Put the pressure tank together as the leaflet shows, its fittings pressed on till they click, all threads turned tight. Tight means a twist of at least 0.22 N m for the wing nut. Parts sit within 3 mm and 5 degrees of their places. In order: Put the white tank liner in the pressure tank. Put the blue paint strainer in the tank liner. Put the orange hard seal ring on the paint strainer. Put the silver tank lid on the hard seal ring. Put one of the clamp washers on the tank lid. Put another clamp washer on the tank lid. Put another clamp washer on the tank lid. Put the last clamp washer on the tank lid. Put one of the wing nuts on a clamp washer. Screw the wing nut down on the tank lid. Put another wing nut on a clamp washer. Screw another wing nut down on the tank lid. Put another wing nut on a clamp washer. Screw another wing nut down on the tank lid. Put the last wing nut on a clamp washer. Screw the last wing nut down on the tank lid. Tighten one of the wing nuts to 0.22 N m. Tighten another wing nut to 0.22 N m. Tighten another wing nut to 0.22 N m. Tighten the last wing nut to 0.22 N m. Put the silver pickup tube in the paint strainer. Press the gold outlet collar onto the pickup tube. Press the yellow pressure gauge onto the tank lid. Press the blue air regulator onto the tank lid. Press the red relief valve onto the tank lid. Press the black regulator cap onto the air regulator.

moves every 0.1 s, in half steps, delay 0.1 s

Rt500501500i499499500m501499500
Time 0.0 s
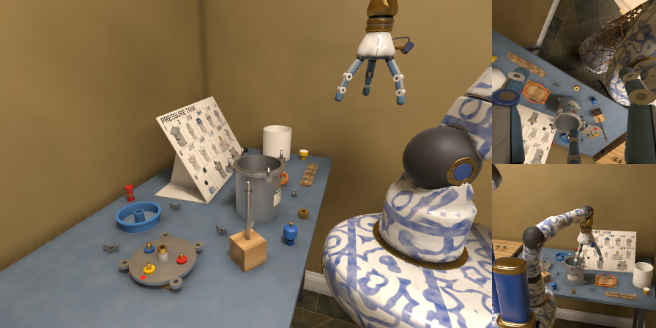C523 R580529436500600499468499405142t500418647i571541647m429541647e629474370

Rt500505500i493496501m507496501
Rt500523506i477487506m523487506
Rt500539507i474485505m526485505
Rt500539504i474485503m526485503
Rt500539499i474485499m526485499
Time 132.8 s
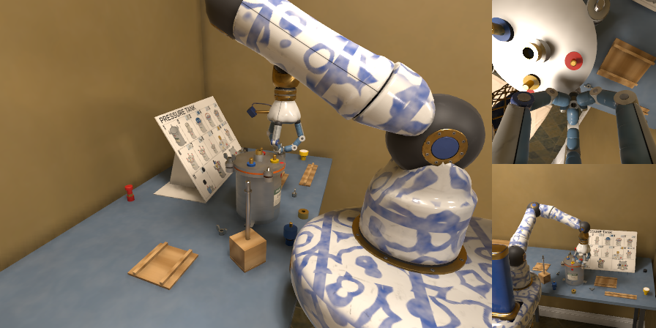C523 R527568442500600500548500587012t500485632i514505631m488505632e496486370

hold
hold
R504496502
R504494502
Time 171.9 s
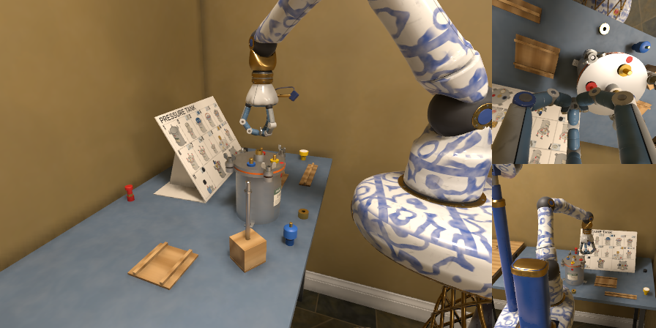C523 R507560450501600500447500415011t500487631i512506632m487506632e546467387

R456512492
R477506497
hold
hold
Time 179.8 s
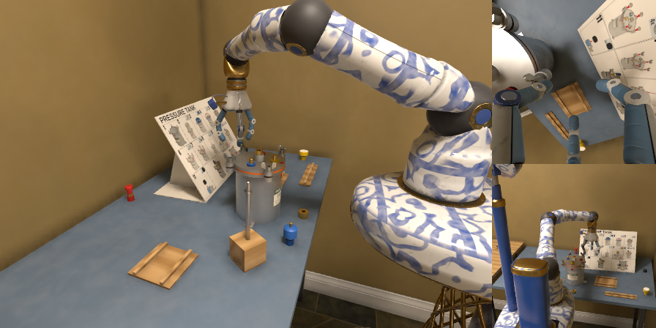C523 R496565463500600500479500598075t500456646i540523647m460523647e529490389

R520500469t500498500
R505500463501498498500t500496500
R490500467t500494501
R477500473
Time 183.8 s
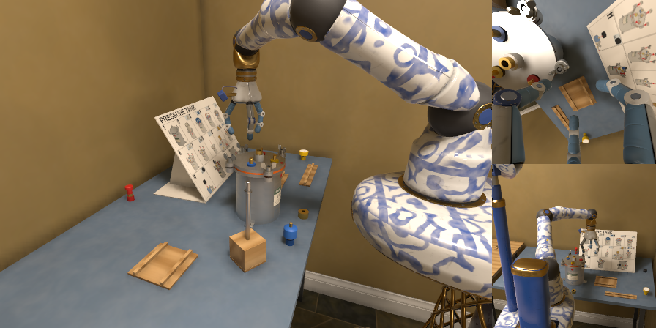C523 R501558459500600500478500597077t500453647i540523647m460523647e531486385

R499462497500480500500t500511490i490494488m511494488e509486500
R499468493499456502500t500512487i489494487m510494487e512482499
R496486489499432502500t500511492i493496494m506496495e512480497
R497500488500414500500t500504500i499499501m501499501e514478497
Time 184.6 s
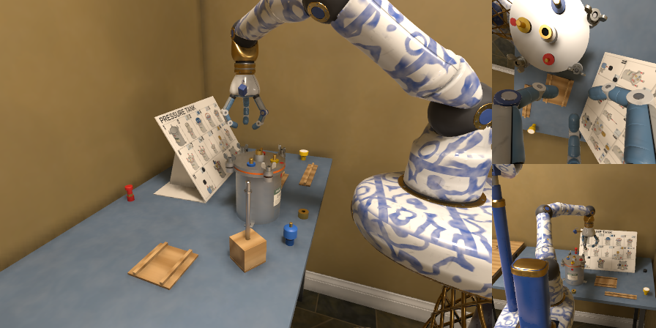C523 R500554455500600500412500548048t500465638i527516634m473516634e536478384

R496508485501400503500t500501499i499499499m501499499e518478504
R498508484501402503500t500501499i496497498m504497498e518478504
R498508484500402500500t500502499i499499500m500499500e519478506
R496510483500402500500t500501499i498499499m502499499e518480510
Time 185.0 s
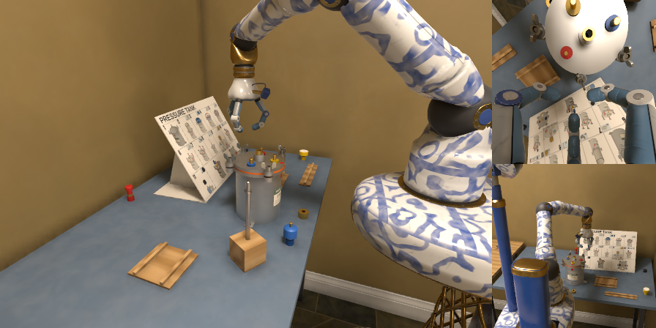C523 R499556452500600500403500476043t500469634i525514632m476514632e540473385

R496512485499402502500i501501501m499501501e516482509
R497514486499410502500t500501500e514486508
R497518488499424502500e511490509
R498534490500446500500e501500507
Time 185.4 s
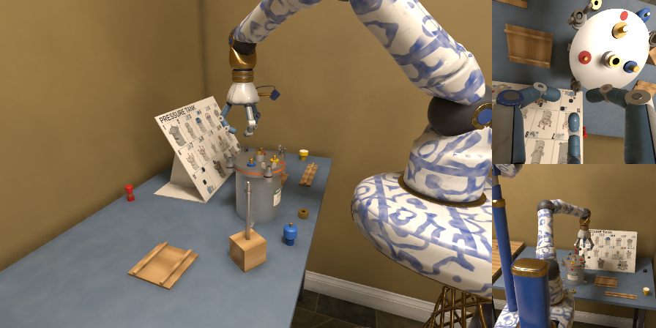C523 R498559448500600500448500414041t500470633i524514632m476514632e544469387

R498548495502468501500e490510507
R501546498502486501500e489512504
R501532498500496500500e492510503
R501516498e495506502
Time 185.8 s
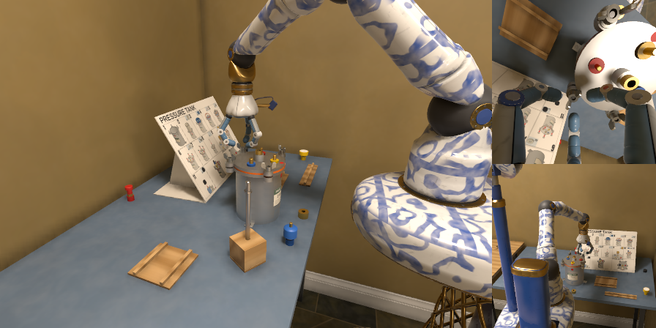C523 R498568447500600500468500405040t500471633i524514632m476514632e542471389

Re498502499
hold
hold
R499500502500508500500t500505500i496498500m504498500
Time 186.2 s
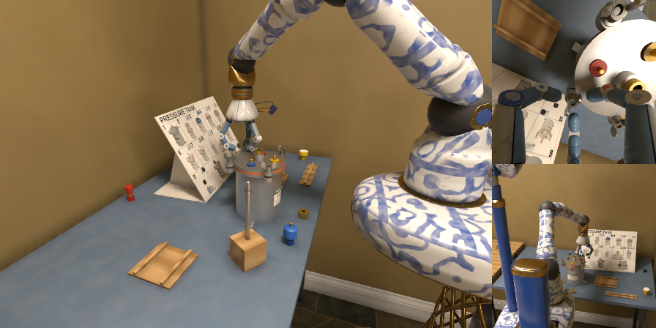C523 R498569447500600500468500405040t500471633i524514632m476514632e542472389

R498502504500514500500
R498504504500516500500t500505500i496498500m504498500
R498504504500516500500t500503500i496497500m504497500
R498502504500512500500t500503500i496497500m504497500
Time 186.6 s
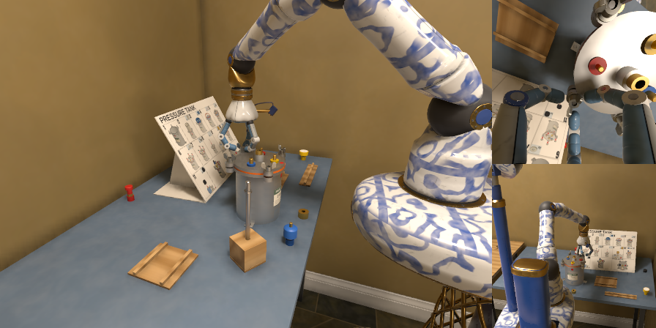C523 R498570448500600500457500410030t500477633i520512633m480512632e541473389

R499500502t500503500i496497500m504497500
Rt500503500i496498500m504498500
R500498500500504500500t500504500i499500500m501500500
R500500500500520500500t500504500i501501500m499500500
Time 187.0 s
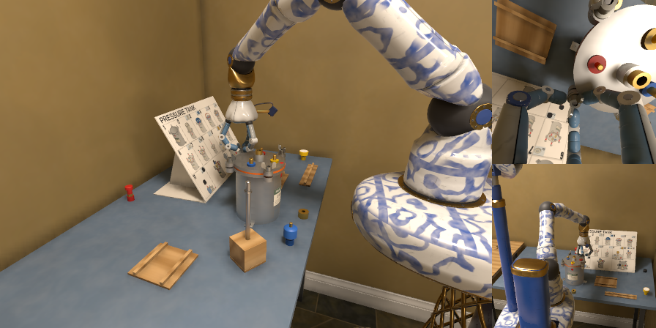C523 R498570448500600500454500411022t500481633i516510633m484510633e541473389

R500500500500538500500t500504500
R502500501500566500500t500504500i501500500e488514482
R502500501501590498500t500504500
R502502501501600498500t500504500
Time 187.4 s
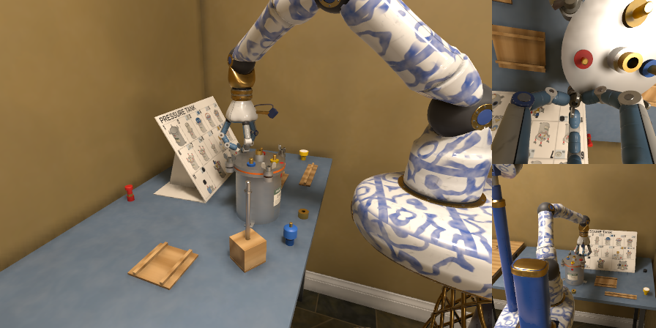C523 R498570448500600500419500441022t500485633i518510633m481511634e538476385

R502500501500602500500t500502498i496498498m505497497e481522479
R501500498498602499500t500507494i488493492m514493491
R499502497499602497500t500513489i481489485m519489485
R498502499501604498500t500514489i482490485m517490486e482526481
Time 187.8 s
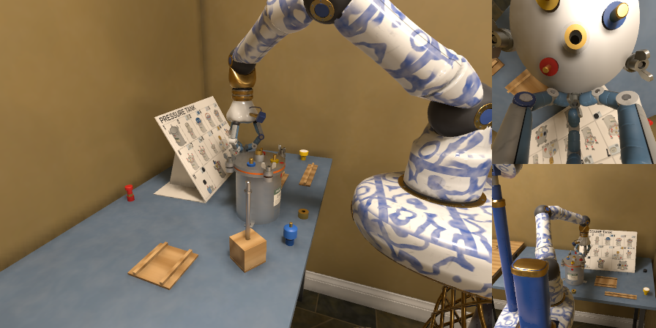C523 R498570448500600500401500512011t500487631i514507630m490506628e535480382

R497500501501602498500i483491487m512493491
R497500501501602498500e483528484
R497500501501602498500
R497502501501602498500e485530485
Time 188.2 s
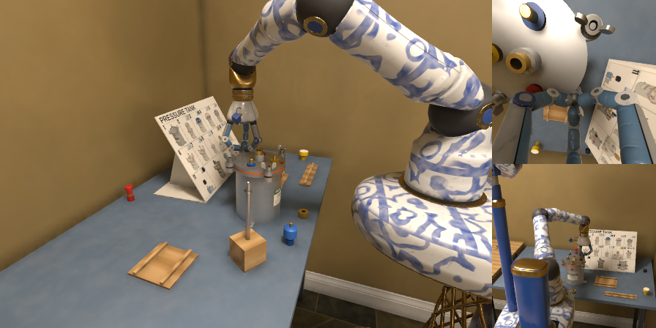C523 R498570448500600500437500577011t500487632i514507630m490506628e532485378

R497502503501604498500
R495502502501604498500e485530489
R494502504501602498500
R496502505499602497500e487530494
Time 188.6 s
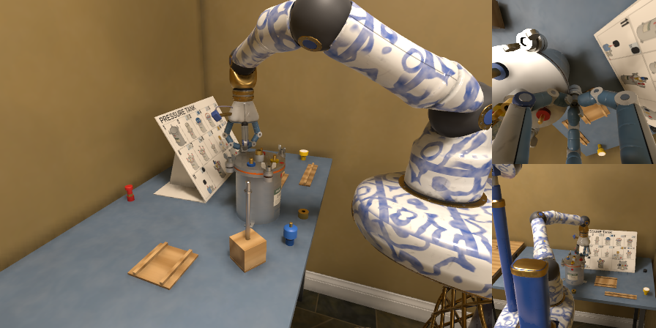C523 R498570448500600500508500600010t500487632i514507630m490506628e529491375

R495502507499604497500
R495502507501604498500
R494502508501604498500e487530494
R496502509501604498500e486532498
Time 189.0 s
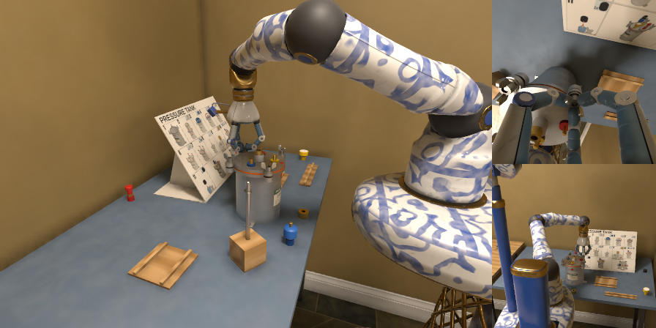C523 R498570447500600500574500567011t500487632i514507630m490506628e527496372

R496504509499600497500e489528500
R497504512499580497500i482491486m512492489
R499504513501558498500
R498502514500532500500
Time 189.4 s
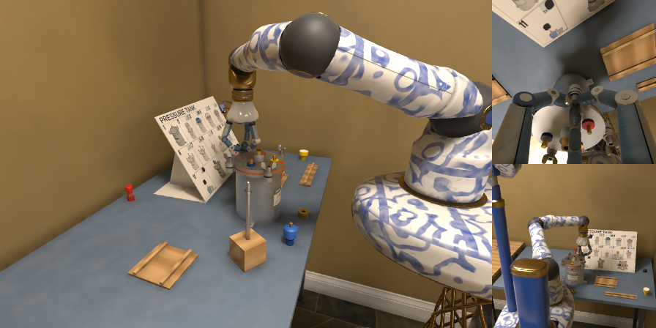C523 R498570446500600501599500515011t500487631i516506630m492507628e526500371

hold
R500502515498504499500
hold
hold
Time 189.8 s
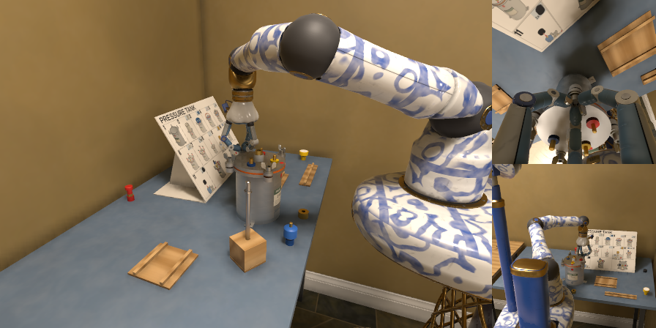C523 R498570446500600501599500511011t500488631i516506630m492508628e526500371

R499500513498480499500t500510492i485493490m508493492
R498498510500458500500t500504498i494497498m503498498
R499498508499452502500t500499500i500499500m500501500e501492507
R499494508497464501500t500498500i502499500
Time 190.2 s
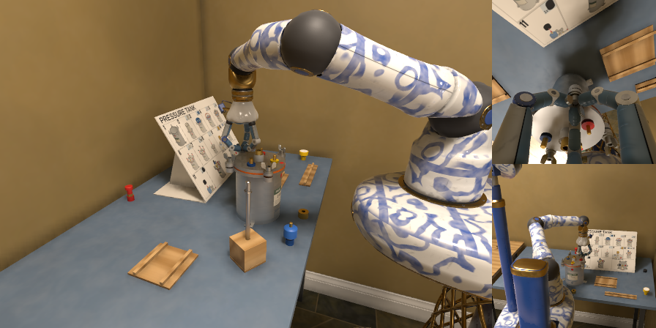C523 R498570447500600501596500530011t500487632i514508631m490507629e526499371

R498470510498500499500t500497500i503500500m500502500
R502442510501530498500i503501500m500502499
R506434507500530500500t500494499i505503500m497504499
R506446501500508500500t500488499i510507501m489506502
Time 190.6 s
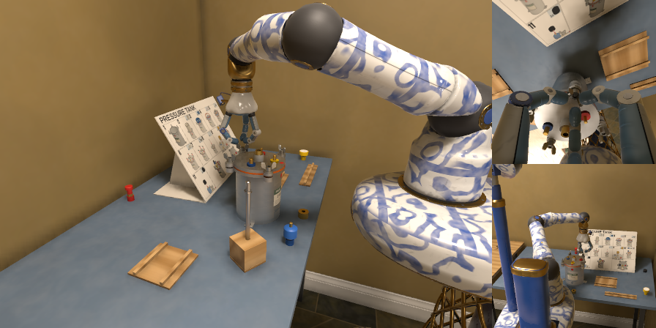C523 R497562447500600501597500526017t500483633i518507631m489509629e527497372

R507470488500468500500t500488501i508507502m488505503e510480491
R510490478500432500500t500493500i504505501e514480484
R511498474499412502500e517474481
R512500473500402500500m497501501e520468480
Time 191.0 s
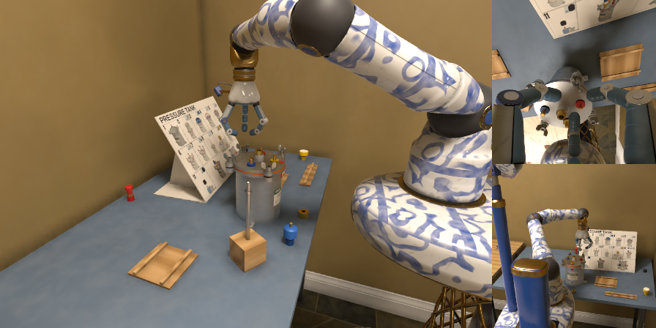C523 R500557444499600500579500561040t500471632i525514632m477514632e531490369

R513500471500398500500e524464480
R513500471500396500500e527464483
R513500471499396502500e528462486
R511500470499398502500e529460489
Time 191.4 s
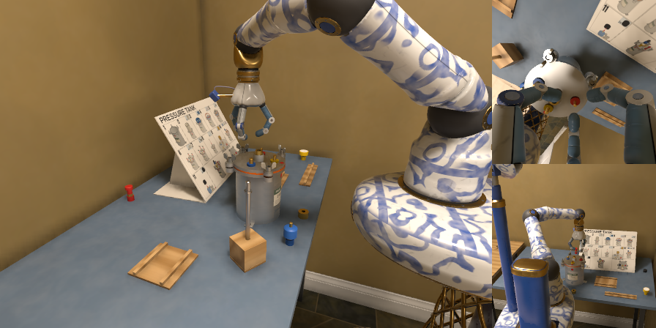C523 R502557437499600500515500599041t500471632i525514632m475514632e536482365

R513500471500398500500e530460491
R513500471500398500500e534462493
R513500471500398500500e536460498
R511500470500398500500e537460501
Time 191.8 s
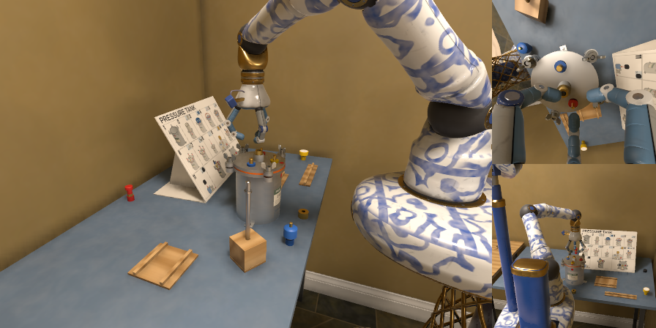C523 R505557432499600500451499587041t500471632i525514632m475514632e542475363

R510500472499398502500e538460503
R510500472499398502500e539462506
R513500471500398500500e540462509
R513500471500398500500e540462513
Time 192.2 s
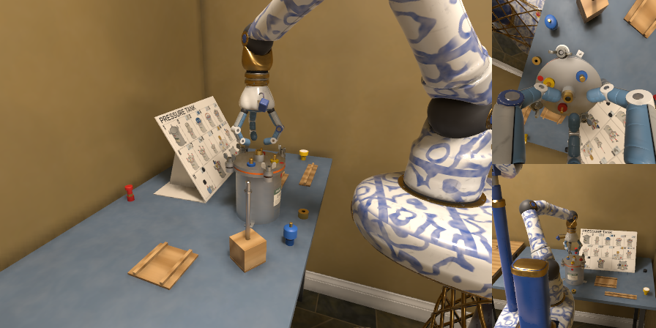C523 R508558425499600500402499520041t500471632i525514632m475514632e552464364

R512498473500398500500e541464516
R512498473500398500500e542468518
R513500471500398500500e541470520
R513500471499398502500e539472521
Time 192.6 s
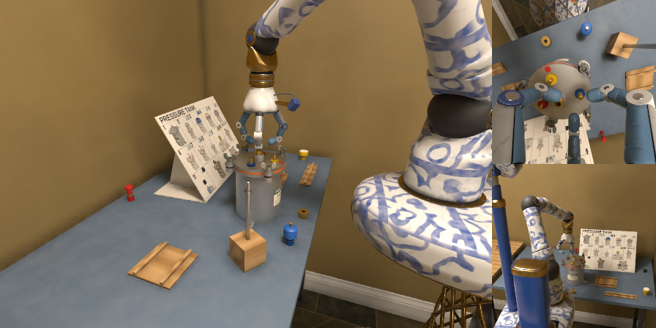C523 R510558419500600500416500446041t500471632i525514632m475514632e561457368

R512500473499398502500e537474521
R512502473500400500500e532478521
R511506474500406500500e527484518
R510514476500418500500
